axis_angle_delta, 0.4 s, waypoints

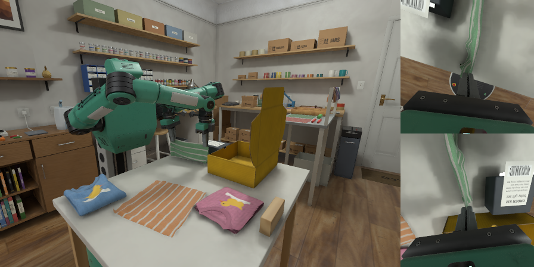R 547 143 112, -6 9 -99, -13 99 10, 2. L 344 114 111, 8 10 -99, 12 -99 -9, 2. Base. Camera 1094 -589 401, -60 76 -25, 78 62 0

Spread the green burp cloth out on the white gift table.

right position: 0.6 -5.1 -3.8; rotation: 0.99 0.14 0.00 11.5; gripper: 0.3
left position: 0.6 -5.0 -3.8; rotation: 0.99 0.15 0.00 11.6; gripper: 0.1
base: 0.0 0.0 0.0
